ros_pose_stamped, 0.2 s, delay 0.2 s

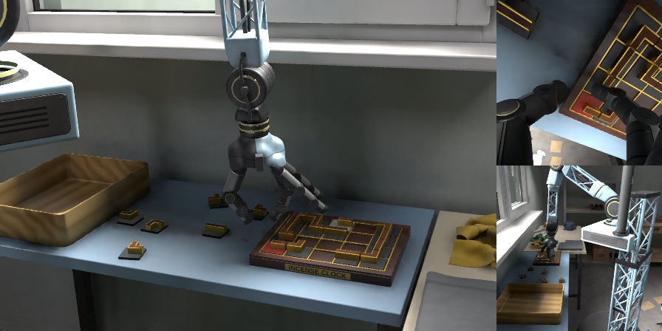R 585 92 81, 7 4 -100, 91 -42 5, 31, tips 0 -29 176, 30 124 157, 0 26 178, -30 123 159. Camera -61 -992 624, 47 82 -33, 86 -51 -3
pose: {position: {x: 0.5852, y: 0.0920, z: 0.0814}, orientation: {x: 0.842, y: 0.538, z: 0.040, w: 0.004}}
gripper: {position: 0.0308}
thumb: {thumb_x: 0.0000, thumb_y: -0.0285, thumb_z: 0.1756}
index: {index_x: 0.0303, index_y: 0.1245, index_z: 0.1572}
middle: {middle_x: 0.0000, middle_y: 0.0256, middle_z: 0.1780}
ring: {ring_x: -0.0303, ring_y: 0.1226, ring_z: 0.1589}

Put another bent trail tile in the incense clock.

pose: {position: {x: 0.4771, y: 0.1470, z: 0.0769}, orientation: {x: 0.776, y: 0.631, z: 0.017, w: -0.002}}
gripper: {position: 0.0309}
thumb: {thumb_x: 0.0000, thumb_y: -0.0283, thumb_z: 0.1753}
index: {index_x: 0.0303, index_y: 0.1249, index_z: 0.1572}
middle: {middle_x: 0.0000, middle_y: 0.0264, middle_z: 0.1781}
ring: {ring_x: -0.0303, ring_y: 0.1261, ring_z: 0.1555}
